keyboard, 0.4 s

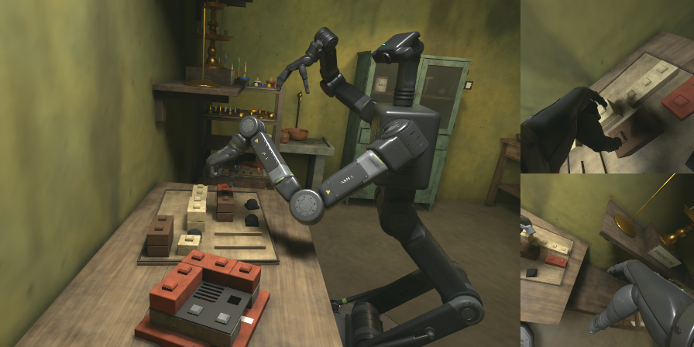R 139 84 1380, 0 100 0, -97 0 23, 96, tips 15 -12 123, 21 106 124, 4 106 125, -13 107 122, -28 104 102. L -112 388 1059, 1 100 1, 100 -1 1, 46, tips 15 -5 124, 15 -88 126, 6 -43 74, -10 -41 66, -21 -39 59. Base. Camera 1324, 2 31 95, 100 -8 0

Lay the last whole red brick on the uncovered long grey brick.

R> w1 L> d5 f20 w94 q4 x1
